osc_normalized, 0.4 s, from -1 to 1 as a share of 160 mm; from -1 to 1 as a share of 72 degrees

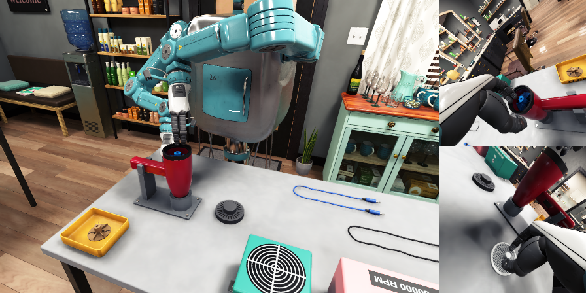R 345 -91 22, -1 0 -100, 89 46 -1, 12, tips 15 28 124, 15 66 125, 6 44 74. L 423 24 227, 0 0 -100, -71 -70 0, 46, tips 15 -16 124, 23 -78 125, 7 -77 125. Base. Camera 873 420 518, -75 -44 -48, -51 86 1

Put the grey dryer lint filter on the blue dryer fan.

[-0.001, 0.000, -0.004, 0.000, 0.000, 0.000, 0.91, -0.002, 0.035, -0.002, 0.001, -0.040, -0.001, 0.000, 0.000, 0.000, -0.044, 0.329, -0.038, 0.000, -0.001, -0.025, -0.78, 0.002, 0.138, 0.001, 0.000, -0.122, 0.001, 0.000, -0.145, 0.001, 0.000, 0.000, 0.000]
